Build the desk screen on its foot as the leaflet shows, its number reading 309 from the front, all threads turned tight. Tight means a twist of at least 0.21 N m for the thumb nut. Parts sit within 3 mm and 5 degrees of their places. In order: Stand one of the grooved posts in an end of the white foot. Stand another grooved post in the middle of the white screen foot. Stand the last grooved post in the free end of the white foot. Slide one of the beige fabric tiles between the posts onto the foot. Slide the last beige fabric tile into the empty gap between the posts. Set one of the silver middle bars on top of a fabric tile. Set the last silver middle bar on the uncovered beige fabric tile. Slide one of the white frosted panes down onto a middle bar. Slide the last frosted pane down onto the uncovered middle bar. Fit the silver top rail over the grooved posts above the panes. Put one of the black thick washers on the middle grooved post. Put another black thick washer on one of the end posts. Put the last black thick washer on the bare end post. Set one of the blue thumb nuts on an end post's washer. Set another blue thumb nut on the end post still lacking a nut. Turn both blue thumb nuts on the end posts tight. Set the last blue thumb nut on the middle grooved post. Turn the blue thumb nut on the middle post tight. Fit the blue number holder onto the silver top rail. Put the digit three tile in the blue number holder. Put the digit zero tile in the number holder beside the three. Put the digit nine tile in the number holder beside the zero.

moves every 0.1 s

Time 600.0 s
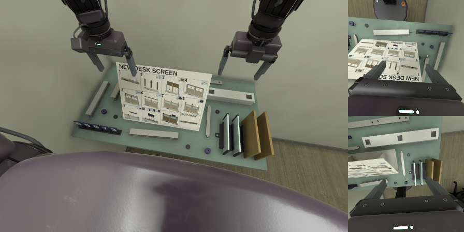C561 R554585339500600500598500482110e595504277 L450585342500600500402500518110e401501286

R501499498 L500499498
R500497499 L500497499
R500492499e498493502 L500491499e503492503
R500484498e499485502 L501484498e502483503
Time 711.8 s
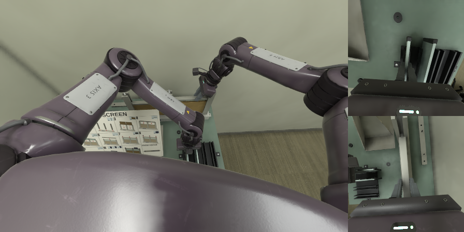C561 R528646359464593497494501600019e589558298 L517682300500600500600500506005e463566322

R499519499
R500511498
R499505498
hold
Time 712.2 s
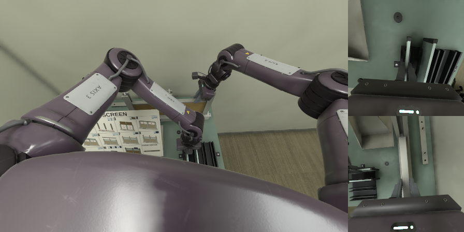C561 R528650359464593498494500600019e587561298 L517683300500600500600500506005e463566322

hold
hold
R499502498500500500517
hold
hold
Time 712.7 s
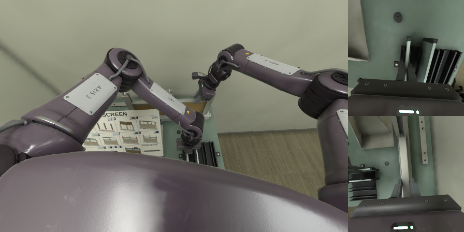C561 R528650359464593498494500600027e588561299 L517683300500600500600500506005e463566322

hold
R499499499
hold
L499498498
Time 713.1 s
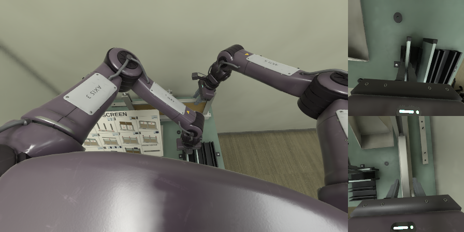C561 R528651359464593498494500600036e587561298 L517682300500600500600500506005e463566322

L499493499
L499486500
L499474501500499500500
L498463504500497500500
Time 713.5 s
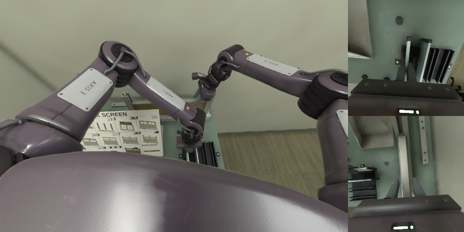C561 R528651359464593498494500600036e587561298 L516674300501600500600499508005e461562323

L493459513500492501500
L488460523500487501500
L484465534500481500500e468475506
Re496497502 L480469541500476500500e466478503
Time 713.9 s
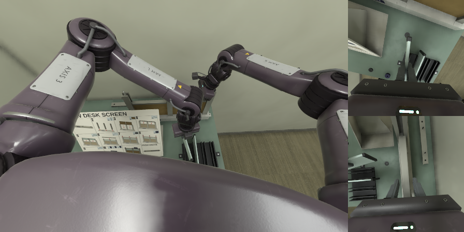C561 R528650359464593498494500600036e587561298 L511657313500600500595500531005e451551326

Re496495502 L477469542499474500500e465482501
L476467540500473500500e464482499
Re495502502 L473464535500472500500e466483495
R500498498 L472461531500472500500
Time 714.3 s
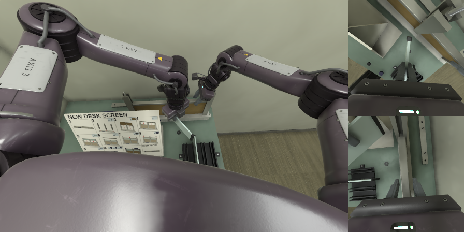C561 R528651358464593498494500600036e587560298 L500643329501600500574500567005e435543325

R500494497 L471461529500472501500
R500487496501498499500 L469460528500472501500e475475490
R501484488503492498500 L465463525500472500500e475473487
R501483479505485497486 L462467523500473500500e473474484
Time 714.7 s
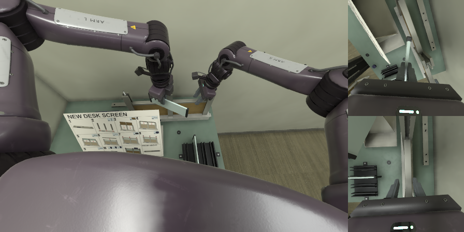C561 R528646355466594498486497599036e590558297 L485627341500600500539500592005e421533319

R501488468508477495500 L456472520500473500500e472482483
R500497459510470493500 L454476518500474500500e470491483
R501510453510466492500 L457483514500478501500e475495485
R502520451509464492500 L464489512500482501500e485492488
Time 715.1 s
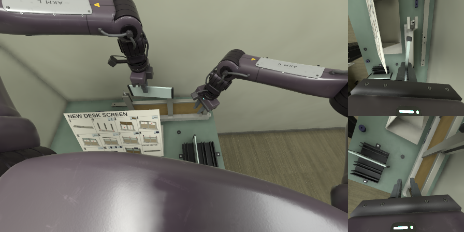C561 R529647338477597499442487580022e597553294 L466618349500600500504500600005e408527311

R503528450508463492500 L478494508500488501500e493493493
R503531450507462492500 L489498504500493500500e498499498
R502531449505462491500
R501528450504463491500
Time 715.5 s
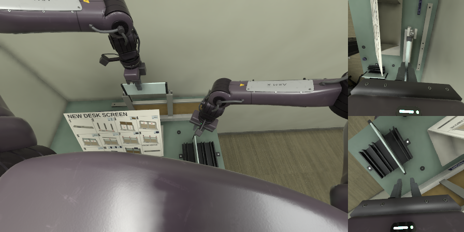C561 R529660316491600499406492534022e597554294 L461617351500600499494501600005e404526308

R500523455503467492500
R500518461502472494500 L500499498
R500512473501480496500
R500508483500488497500
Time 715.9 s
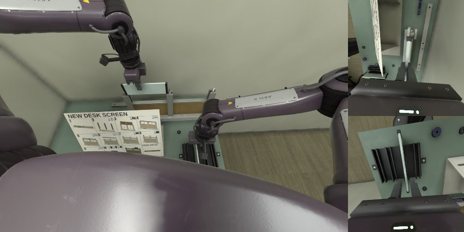C561 R530668302500600500400500497022e592556297 L461617351500600500494500600005e404526309

R500504492
R500501497500499500500
R501499499
R501499499500500500500
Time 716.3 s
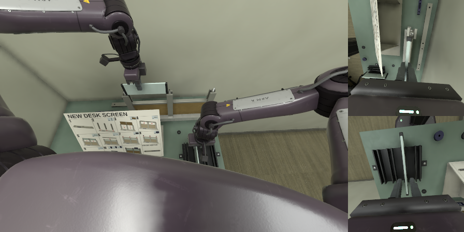C561 R529668301500600500400500494022e590557298 L461617351500600499494501600005e404526309

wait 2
R501499499 L501498498
R502500499 L502498498
R502500499
hold
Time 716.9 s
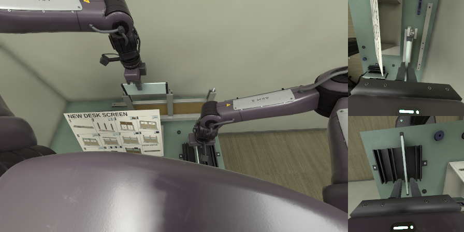C561 R530668301500600500400500494022e591557298 L462617351500600500494500600005e405526309

L501499498
hold
R500501499 L500499500
R501504499 L500499503
R501509498 L500501505
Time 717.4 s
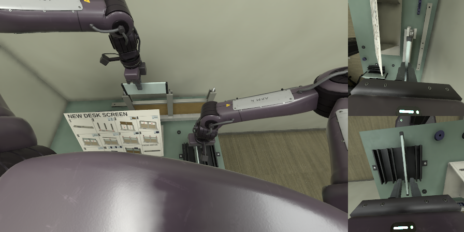C561 R530669301500600500400500494022e590558298 L461617352500600500494500600005e405526309

R501515498 L499504505501499501500
R501520498e494509502 L499507504
R500522499 L500508501
R500519499500499500500 L501511499
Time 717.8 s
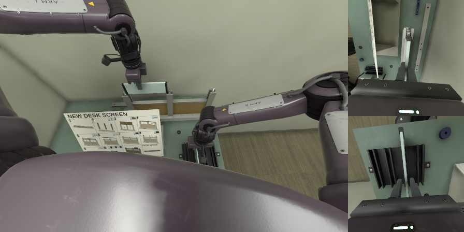C561 R530678301500600500400500494022e588562298 L461620354500600500493500600005e406527310

R500515498 L501516498
R501510499500500501478 L501522498
R501505499 L501528499
L501529499e506510507
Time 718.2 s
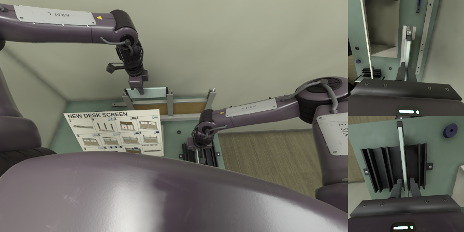C561 R530683301500600500400500494022e587565298 L461630354499600500493500600005e407532312

L500525498
L500516498
L500508498
L501502498
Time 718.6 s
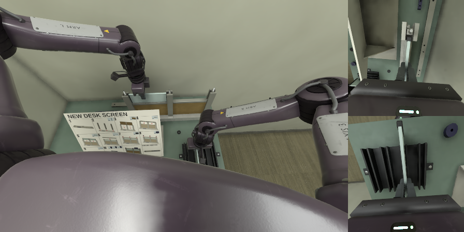C561 R530683301500600500400500494006e587565298 L461638354500600500493500600005e408535314

L500501498500500500500
hold
hold
R500500499 L500501498500500500516
hold
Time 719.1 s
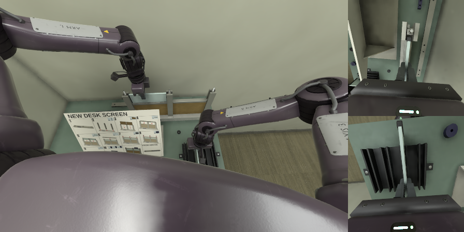C561 R530683301500600500400500494006e587565298 L461638354500600501493499600005e408535314

hold
hold
hold
hold
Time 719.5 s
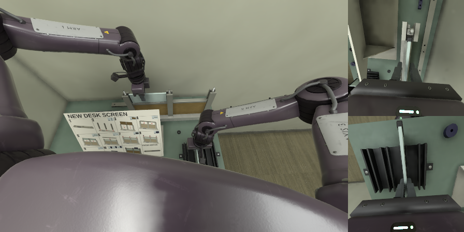C561 R530683301500600500400500494006e587565298 L461639354500600500494500600021e408535314

R501496499 L500495499
R501490499 L500490500
R501478500500501500500 L498481504
R501465502500503499500 L495471510501500501500
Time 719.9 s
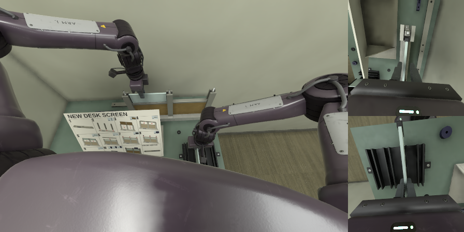C561 R530676301500600500400500495006e589562298 L460633356500600501493499600021e407533313

R500454507500508499500 L491468520503500501540
R500448514500516500500 L488473530504500500540
R500447522500524500500e508472497 L486489536503500500540e511495505
R500449530500531500500e503474499 L487509537503500501540e515505510
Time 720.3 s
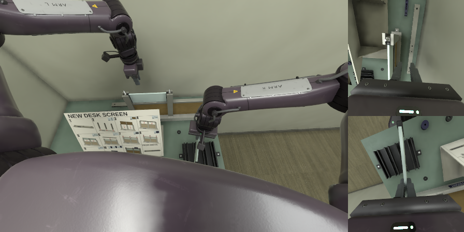C561 R529653310500600500403500523006e593551297 L454625370500600505493495600025e408529313

R499450535500535500500e500477499 L489528532504500501540e513521513
R499451536499536500500e494471501 L493543521503500500531e511530513
R498451536499536500500e487462502 L496552511e512531512
R497452536500536499500e483459501 L498556503e514531511
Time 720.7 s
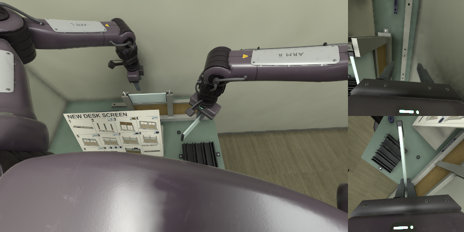C561 R528632325500600499430500571006e591537296 L451645378499600508494492599061e413540317

R498458538501536499500e480468502 L500557498e516532510
R498465543500535500500e476478504 L501558497e519535509
R499475547500533500500e472486507 L502555497e517538506
R499484546501529500500e470496510 L502550498e515539503
